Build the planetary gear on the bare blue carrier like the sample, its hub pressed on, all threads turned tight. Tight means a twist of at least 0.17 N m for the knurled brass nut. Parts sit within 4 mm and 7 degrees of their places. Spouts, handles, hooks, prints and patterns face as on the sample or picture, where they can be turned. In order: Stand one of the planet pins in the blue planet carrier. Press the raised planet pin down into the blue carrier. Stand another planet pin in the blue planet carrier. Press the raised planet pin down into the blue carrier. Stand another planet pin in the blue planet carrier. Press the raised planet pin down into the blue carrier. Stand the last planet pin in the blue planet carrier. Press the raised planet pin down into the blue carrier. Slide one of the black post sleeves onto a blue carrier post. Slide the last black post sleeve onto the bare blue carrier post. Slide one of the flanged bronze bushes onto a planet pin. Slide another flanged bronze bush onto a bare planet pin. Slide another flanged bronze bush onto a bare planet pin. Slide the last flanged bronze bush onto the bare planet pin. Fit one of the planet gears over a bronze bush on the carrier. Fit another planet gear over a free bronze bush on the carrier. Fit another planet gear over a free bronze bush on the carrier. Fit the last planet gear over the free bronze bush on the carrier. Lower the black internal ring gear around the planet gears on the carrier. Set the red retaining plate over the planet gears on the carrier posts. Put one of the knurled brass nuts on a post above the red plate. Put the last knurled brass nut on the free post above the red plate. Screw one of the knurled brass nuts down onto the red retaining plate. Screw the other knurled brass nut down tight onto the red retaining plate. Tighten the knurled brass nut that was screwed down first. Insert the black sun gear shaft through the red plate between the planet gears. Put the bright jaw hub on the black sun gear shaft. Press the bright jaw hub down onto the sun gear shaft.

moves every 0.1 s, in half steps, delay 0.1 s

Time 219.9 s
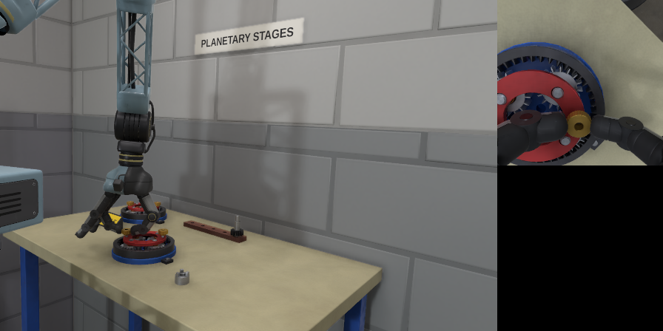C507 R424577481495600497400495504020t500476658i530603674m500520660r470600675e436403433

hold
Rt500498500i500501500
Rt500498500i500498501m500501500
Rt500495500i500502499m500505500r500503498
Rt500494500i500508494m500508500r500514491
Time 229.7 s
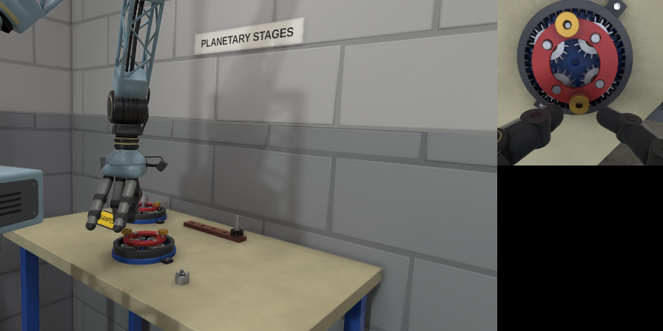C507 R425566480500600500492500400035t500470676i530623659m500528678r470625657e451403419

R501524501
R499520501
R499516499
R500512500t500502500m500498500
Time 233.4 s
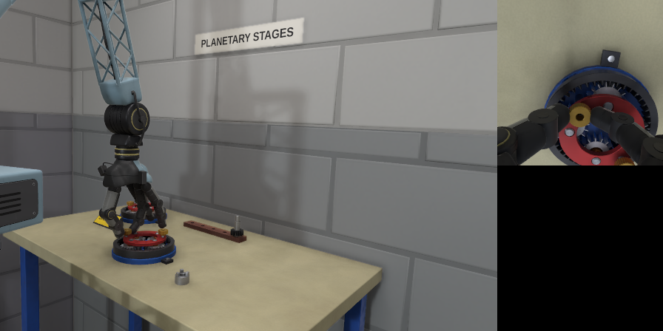C507 R425573481500600501566500575019t500477676i530608670m500520678r470594676e403397440

R500498500500506500500
R501498499500476500500m500501500
R501500499500442500500t500499500m500501500
R500500500500414500500t500497500i500502499m500503500r500504498
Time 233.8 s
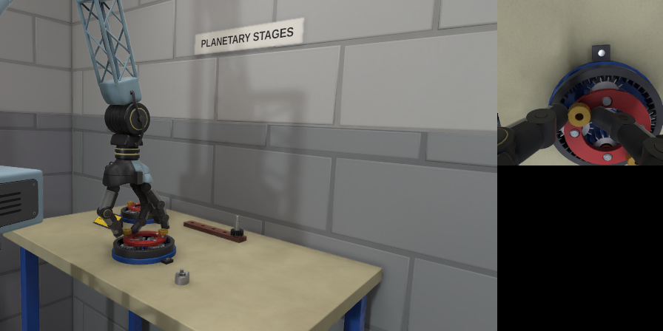C507 R425573481500600501565499576022t500476676i530608670m500521678r470594676e405397439

R500500500500398500500t500495500i500507495m500504500r500512494
R499500501500392500500i500507495m500504500r500516491
R499500501500392500500t500498500r500520488
R500500500500392500500i500505496
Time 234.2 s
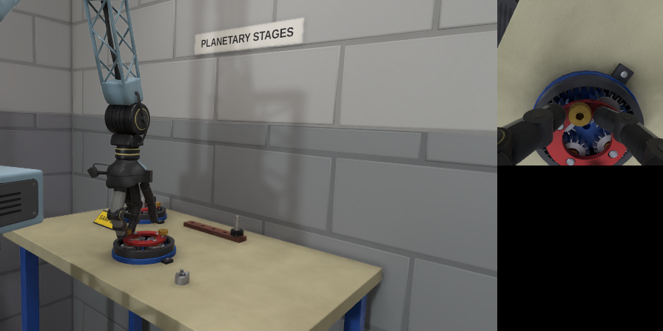C507 R425573481500600500496500600031t500471676i530613667m500525678r470607669e414397437

R500500500500392500500i500505496r500510493
R500500497500392500500i500505496r500508494
R499500499500390500500i500505496
R500500500500390500500i500505496r500504497
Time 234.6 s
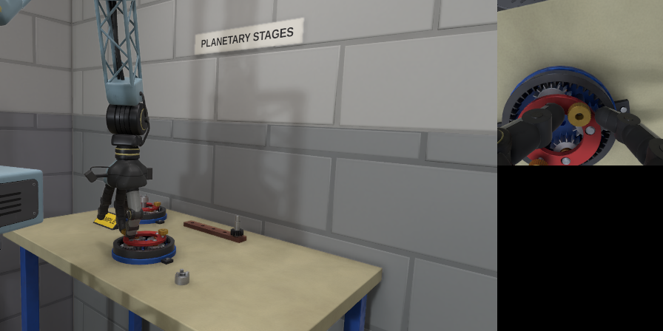C507 R425573481500600500425500566032t500471676i530618663m500526678r470622659e423397433

R500500500500392500500i500505495
R501500499500392500500i500505496r500501499
R499500499500392500500i500505496
R500500500500392500500e547512484
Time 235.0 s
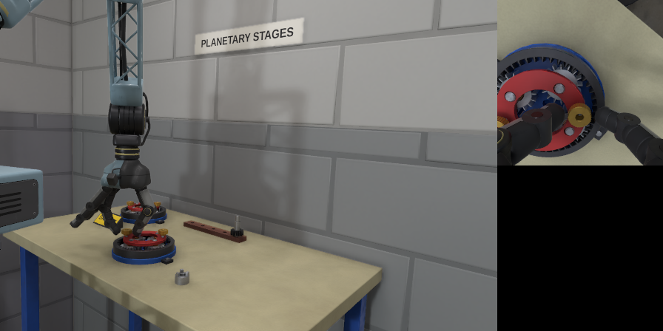C507 R425573481500600500400500491032t500471676i530621660m500526678r470624657e434400430

R500500500500392500500i500503497
R501500499500392500500i500501499
R501500499501394501500
R501500499500396500500t500502500m500498500
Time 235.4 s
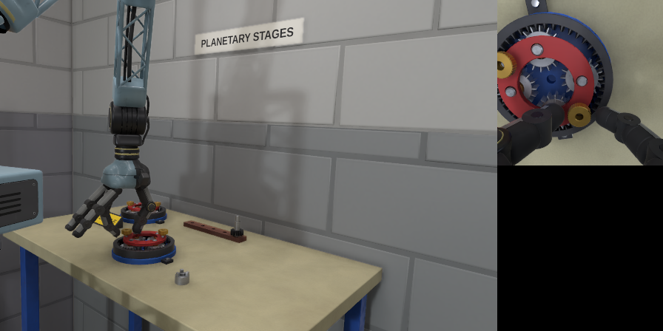C507 R425573480500600499437500422032t500471676i530625657m500526678r470625657e445403426

R500500500500398500500t500506500m500494500
R499500501500404500500
R500500500500428500500t500506500m500494500
R500500500500456500500t500501500m500494500
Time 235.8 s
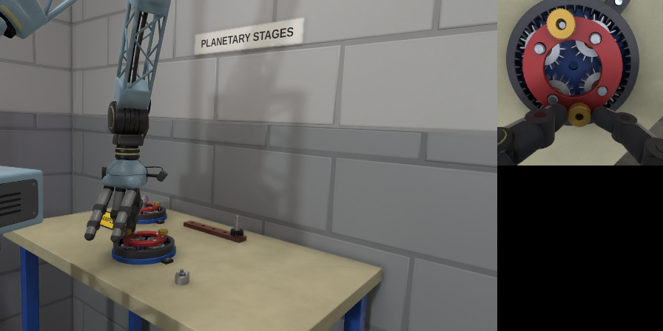C507 R425573480500600499504499400023t500475676i530625657m500521678r470625657e455408423

R499500499500490500500t500503499m500497499
R499500499500520500500t500506498i500496503m500492497r500496503
R499500499500554500500t500510496i500493506m500487494r500493506
R499500499501582501500t500512496i500493506m500485494r500493506
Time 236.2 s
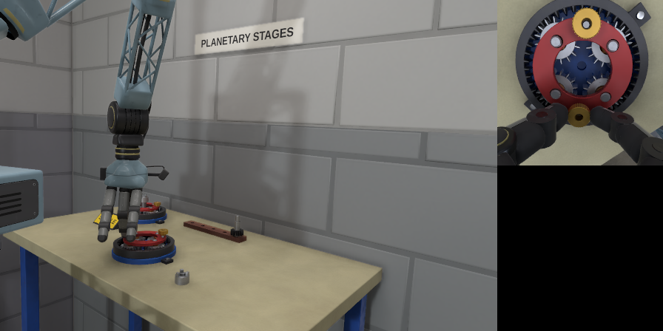C507 R425573480500600499510499400021t500476677i530624658m500520678r470624658e455408423

R500500500501598501500i500492506r500492506
R499500501500604500500i500492506r500492506
R499500501500606500500i500492506r500492506
R500498500500608500500i500492505r500492505
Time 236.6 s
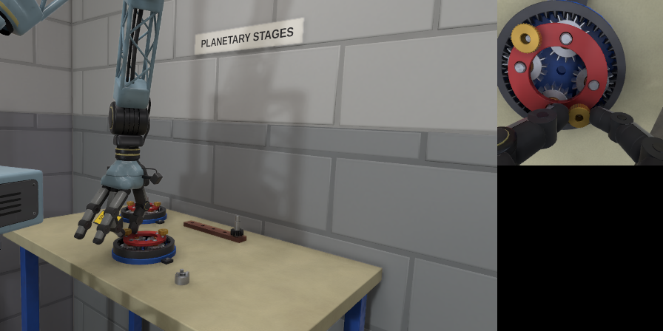C507 R425573480500600500438500422019t500477676i530613666m500519678r470613666e442402427

R500498500499610501500i500492505r500492505
R499500501499610501500i500492505r500492505
R499500501500608500500i500492505r500492505
R500498500500608500500
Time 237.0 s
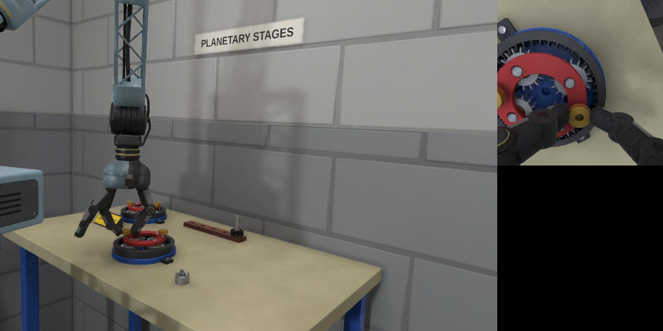C507 R425573481499600500400499491019t500477676i530604672m500519678r470604672e431399431

R501498501500608500500
R501498501500608500500
R501498501500610500500
R501498501500610500500
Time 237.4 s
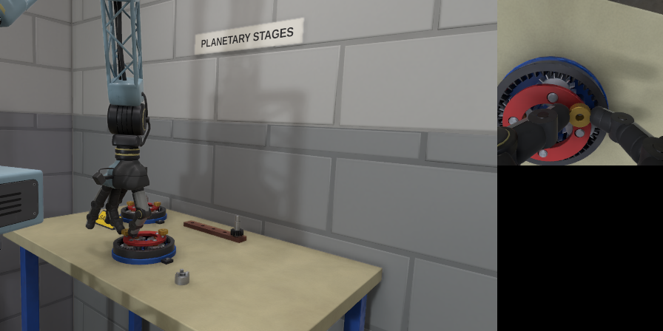C507 R425573481500600501424499565019t500477676i530599675m500520678r470599675e421397434

R501498501499608501500
R501498501499608501500
R503498500500610500500
R501498499499608499500
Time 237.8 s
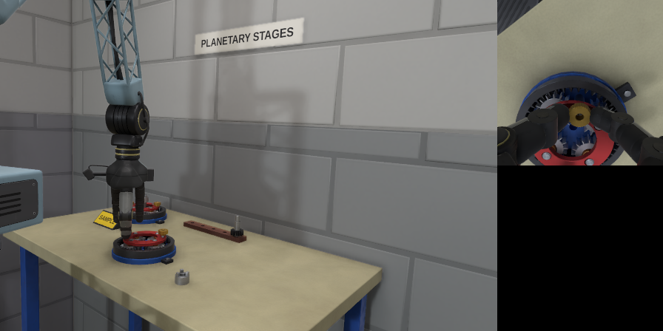C507 R425573481499600500495500600019t500477676i530599675m500519678r470599675e412397437

R501498499499604499500
R503500500500598500500
R501498499500576500500
R501498499500548500500
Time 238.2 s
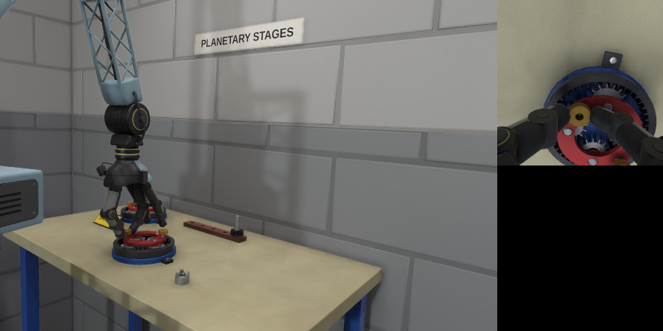C507 R425573481500600500564500577019t500477676i530599675m500519678r470599675e404397440

R501500499500524500500
hold
hold
R500498500500484500500t500509497m500487496
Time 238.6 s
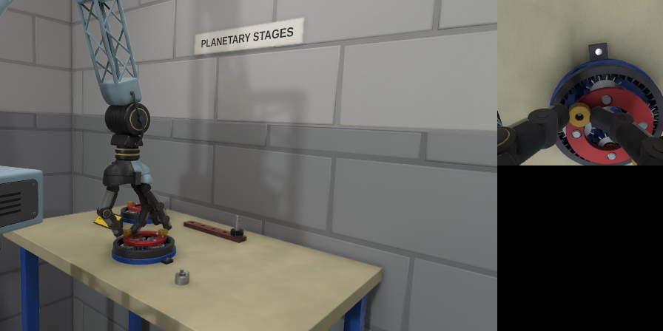C507 R425573481500600500576500565019t500477676i530599675m500519678r470599675e402397440

R500498500497466500500t500504499m500495498
R501498499497438500500t500499500m500501500
R500500500500414500500
R501500499500400500500t500499500
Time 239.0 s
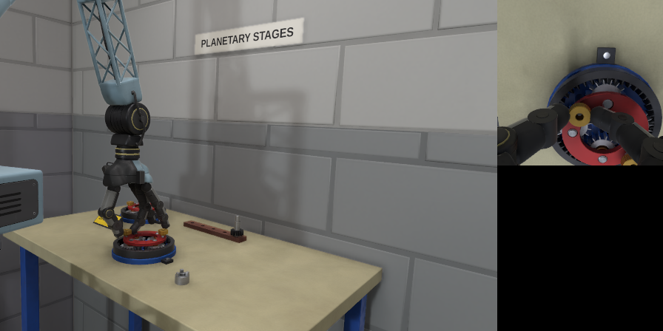C507 R425573481500600499559501581021t500477676i530599675m500520678r470599675e404397440

R500500500500392500500t500499500m500501500
R499500501500390500500t500498500m500502500
R499500499500390500500t500495499i500506497m500505499r500506497
R499500499500392500500i500514491r500514491
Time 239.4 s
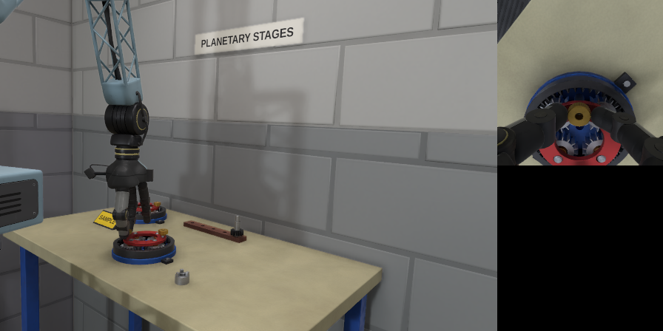C507 R425573481501600500485500599024t500475677i530599675m500522678r470599675e413397437

R499500499500392500500t500498500i500514491m500503500r500514491
R500500500500392500500i500513491r500513491
R501500499500390500500i500513490r500513490
R500500500500392500500i500510492r500510492
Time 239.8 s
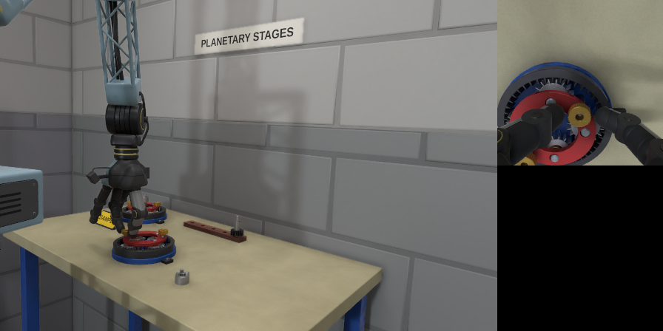C507 R425573481501600500413501549032t500471676i530616665m500526678r470616664e425398433

R500500500500392500500
R501500499500392500500i500503497r500503497e547510484
R501500499500392500500
R499500499500390500500i500501499
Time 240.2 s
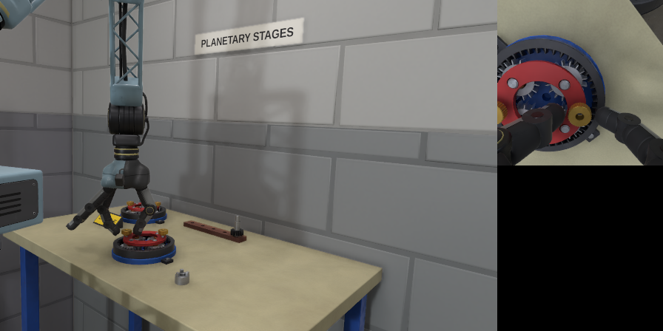C507 R425573481501600500404501472032t500471676i530623659m500526678r470624658e435400429

R500500500500392500500i500504496
R501500499500394500500
R500500500500396500500t500502500i500503497m500499500
R500500500500398500500t500506500m500495500
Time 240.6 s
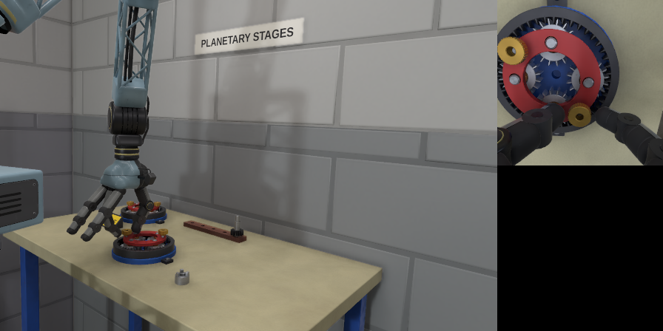C507 R425573480500600500453500412032t500472676i530622659m500526678r470624657e447404425

R501500501500404500500
R501500499500428500500t500506500i500503497m500495500
R500500500500456500500t500501500m500495500
R499500499500490500500m500495500
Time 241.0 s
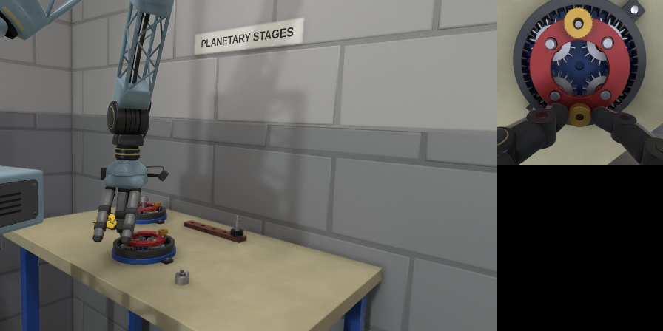C507 R425573480500600500513500401022t500476677i530621660m500521678r470624657e455408422

R499500499501520501500t500503499m500498499
R499500499501554501500t500507497i500502498m500493497r500497502
R497500500500582500500t500511496i500498501m500488495r500493506
R499500501500596500500t500512496i500494505m500486495r500492506
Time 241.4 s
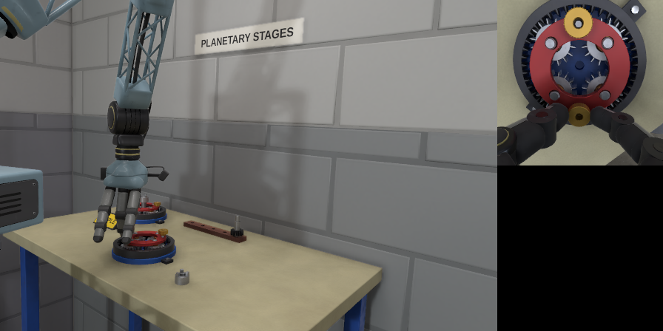C507 R425573480499600501490501400020t500477676i530620661m500519678r470622658e450405424

R500498500500600500500i500493505r500492506
R500498500500602500500i500495504r500492506
R500500500499604501500i500496503r500492505
R499500501499604501500i500494504r500492505
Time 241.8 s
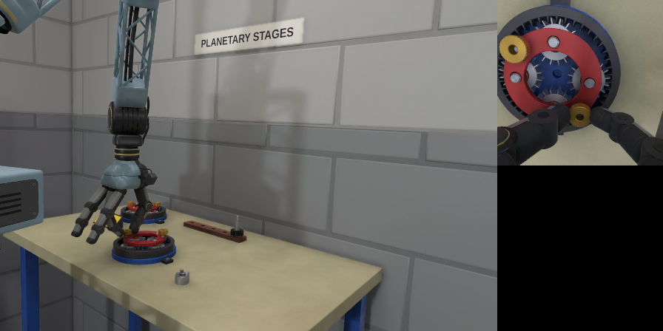C507 R425573481500600501425501433019t500478676i530612668m500519678r470613666e439401428

R500500500500606500500i500497502r500492505
R499498501500608500500r500492504
R500498500500610500500i500498501r500492504
R500500500500610500500r500493504
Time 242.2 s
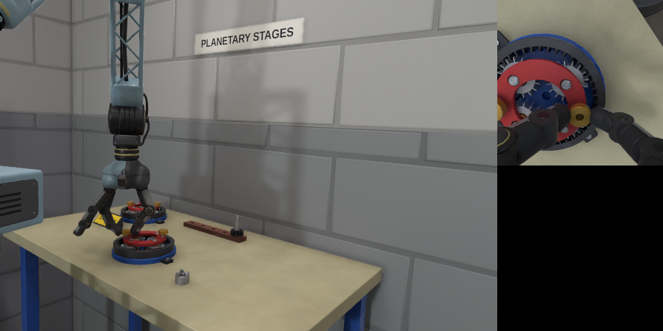C507 R425573481500600500400500506019t500478676i530608670m500520678r470603672e428398432

R500500500500608500500
R501498501499608501500i500497502m500485494r500496503
R501498501499610501500
R501500501500610500500
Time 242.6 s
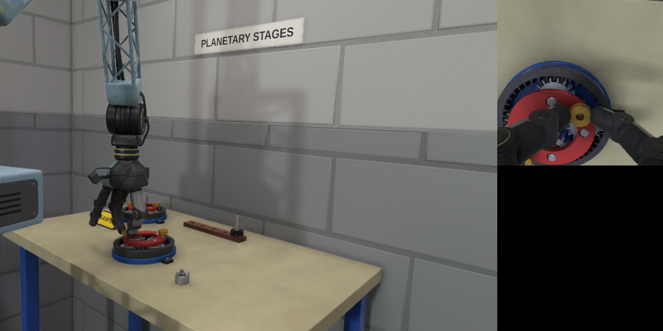C507 R425573481500600500436500577019t500478676i530605672m500520678r470597675e419397435

R501498501499608499500i500500499r500498501
R501498501500608500500
R501500501500608500500i500499500
R503498500500606500500i500495503
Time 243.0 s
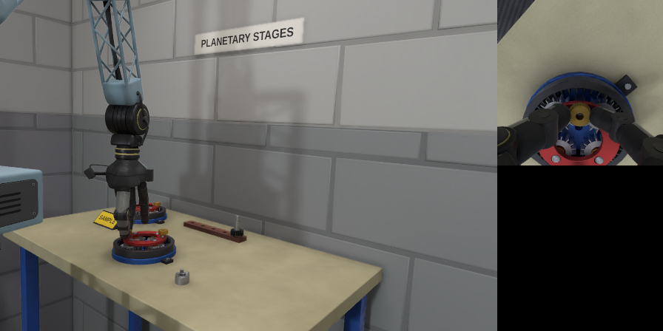C507 R425573481500600500501500600018t500478676i530603673m500519678r470595676e412397437

R503498500500600500500t500510497i500494503m500486495
R501500499500580500500t500505499i500498501m500493498
R501500499500554500500t500501500i500504498m500501500
R501500499500520500500t500500499
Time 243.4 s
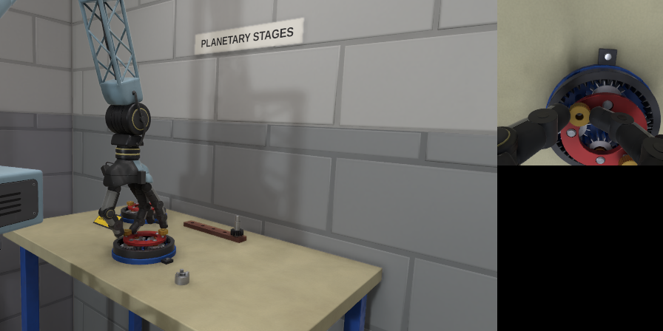C507 R425573481499600500570501572019t500477676i530599675m500520678r470595676e403397440

R501500499500490500500t500499500m500501500
R500500500500456500500
R500500500499424499500t500499500m500501500
R500500500500404500500t500495499i500503498m500505499r500504498
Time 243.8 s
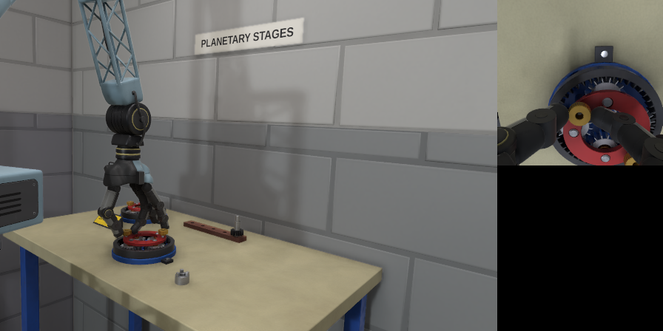C507 R425573481500600500558501582023t500475677i530603673m500521678r470595676e406397439

R500500500500394500500t500495499i500512492m500506499r500516491
R500500500500392500500i500514491m500504500r500522487
R497500500500390500500t500499500i500514490r500521486
R499500499500390500500i500510492r500514489
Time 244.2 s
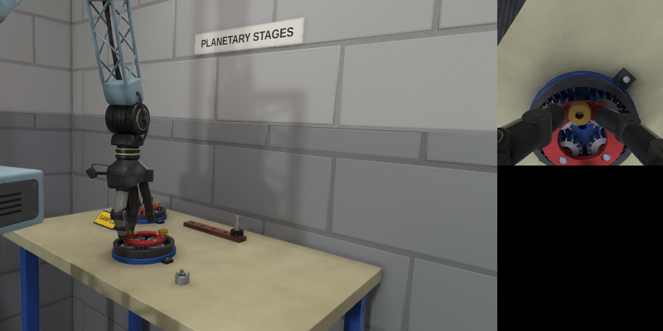C507 R425573481500600499484501599032t500471676i530615665m500527678r470613667e415397436

R501500499500392500500i500507494r500508493
R500500500500392500500i500505496m500499500r500505496
R500500500500392500500
R499500499500392500500i500501499r500501499
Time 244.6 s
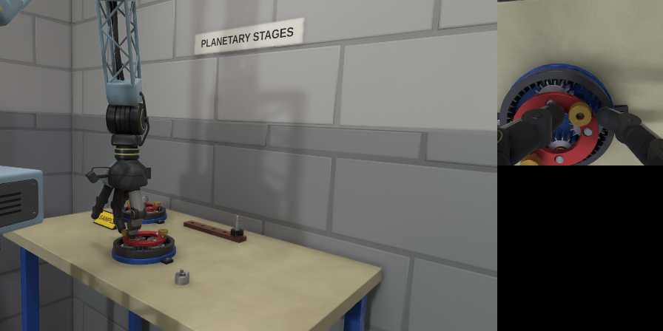C507 R425573481501600500417501556032t500471676i530624657m500526678r470624657e424398433

R500500497500392500500
R500500500500390500500i500502498
R500500500500392500500r500504496
R501500499500392500500r500505496
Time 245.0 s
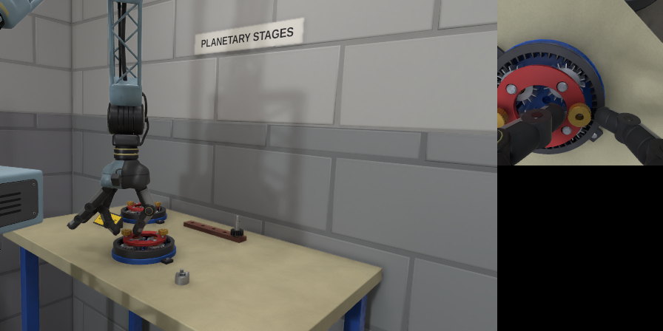C507 R425573481501600500401501489031t500471676i530623659m500526678r470621660e432399430

R501500499500392500500
R501500499500394500500r500503497
R500500500501398501500
R500500500500400500500t500503500i500502498m500497500
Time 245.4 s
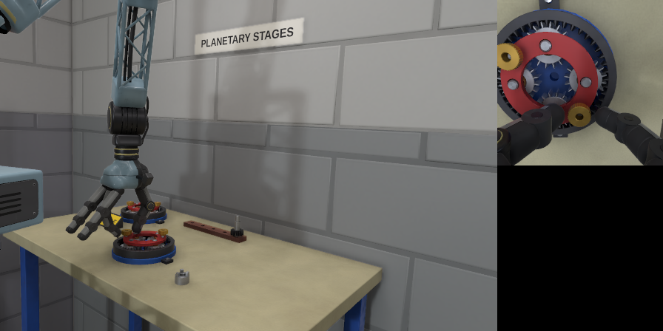C507 R425573480501600500438501421031t500471676i530623659m500526678r470625657e444402426

R501500499500402500500t500505500m500496500
R500500500500416500500m500496500
R500500500500442500500t500505500m500496500
R500500500500466500500t500499500m500496500
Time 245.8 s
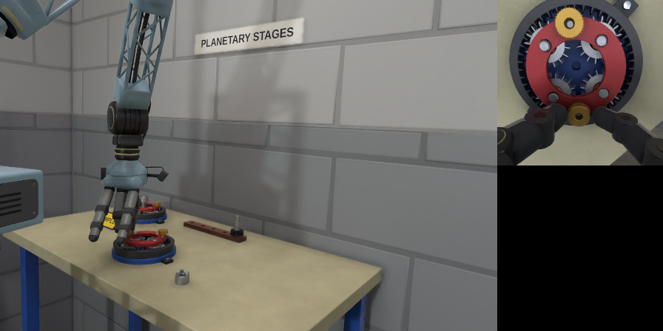C507 R425573480500600500509500400024t500475676i530622659m500522678r470625656e456408422

Rt500499500m500496500
Rt500502499m500498499r500499501
Rt500506498i500501499m500493497r500496503
Rt500510497i500496503m500488495r500493506
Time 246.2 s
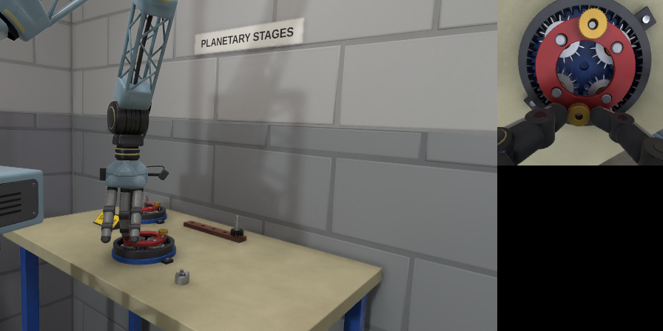C507 R425573480500600500519500402022t500475676i530622659m500520678r470625657e457408421

R500500500500506500500t500510497i500493506m500486495r500493506
R500500500500518500500i500492506r500492506
R500500500499540501500i500494504r500492506
R500500500499570501500i500495503r500492506
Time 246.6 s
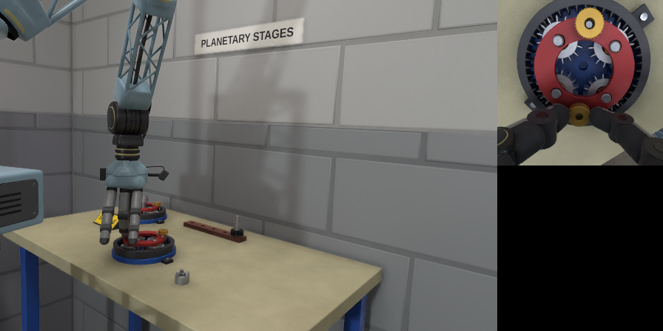C507 R425573480500600500509500400019t500477675i530613667m500519677r470616664e455408422

R500500500499592501500i500494504r500492505
R497498500500600500500i500492505r500492505
R500498500500604500500r500492505
R500500500500608500500r500492505
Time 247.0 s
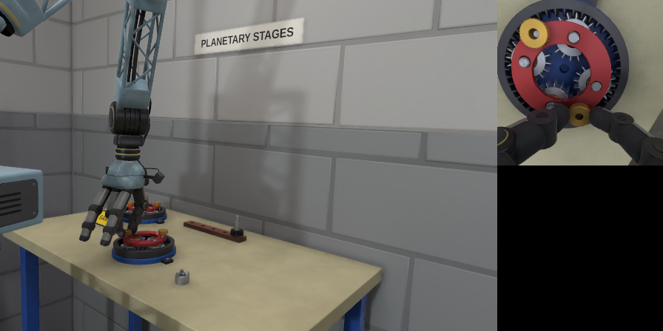C507 R425573480499600500446500416019t500477675i530605672m500519677r470606671e444403426

R499500501499608501500i500497501r500492504
R500500500499608501500
R500500500499610501500i500497501
R500498500500610500500i500496502r500497501
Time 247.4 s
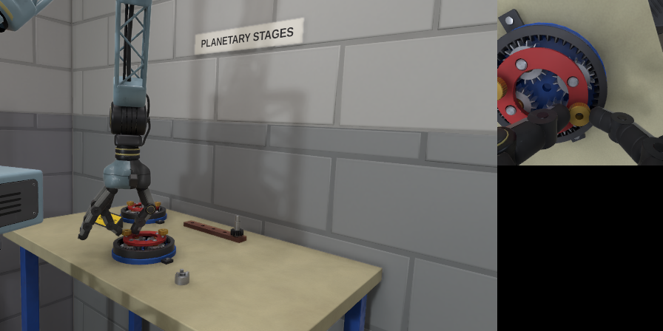C507 R425573481499600500402499480019t500477675i530601674m500519677r470597675e434399430

R500498500499608499500i500495502
R500500500500608500500
R501500501499610501500
R501498501499610501500
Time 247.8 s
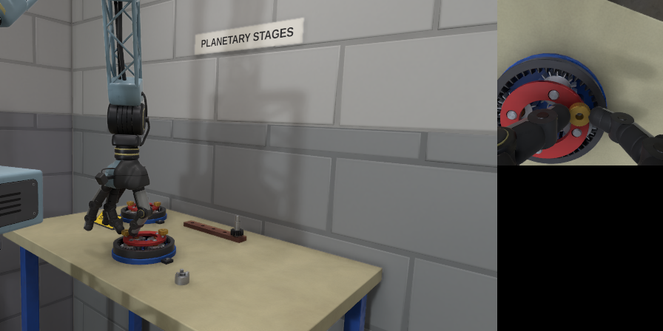C507 R425573481500600501418499557019t500478675i530595676m500519678r470595676e423397433

R501500501500608500500
R500500500500608500500
R501498499500608500500
R503500500500610500500
